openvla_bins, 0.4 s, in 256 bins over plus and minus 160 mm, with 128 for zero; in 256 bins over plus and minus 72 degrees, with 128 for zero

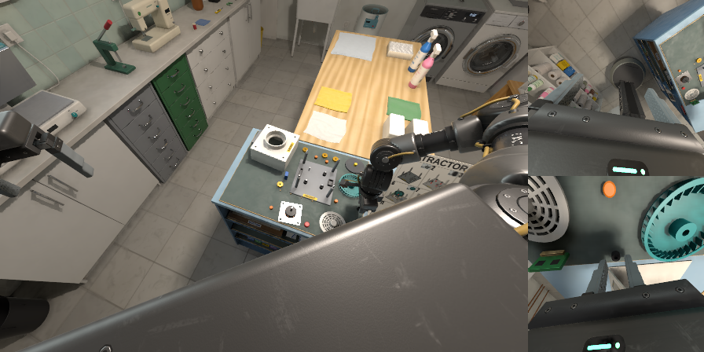R 388 120 751, 20 55 81, 20 -83 52, 30. L -386 6 339, 0 53 85, 94 -29 18, 110. Base. Head -20 58. Camera 743, 0 -53 -85

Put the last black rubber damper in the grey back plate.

128 133 136 128 128 128 71 128 128 128 128 128 128 255 128 128 128 128 128
